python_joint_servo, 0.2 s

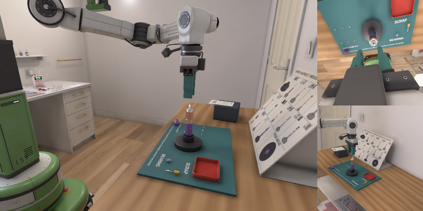R joints -44 77 82 81 -76 -95 -35, 869 18 198, 0 0 -100, 0 -100 0, 38. Torso joints 482. Base. Camera 965 -585 340, -31 90 -29, 95 32 0
arm.servo_j([-0.776, 1.339, 1.438, 1.407, -1.319, -1.662, -0.609])
arm.gripper.move(0.038)
torso.move(0.482)
base.move(0.000, 0.000, 0.000)

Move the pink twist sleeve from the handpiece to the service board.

arm.servo_j([-0.748, 1.322, 1.441, 1.383, -1.300, -1.645, -0.611])
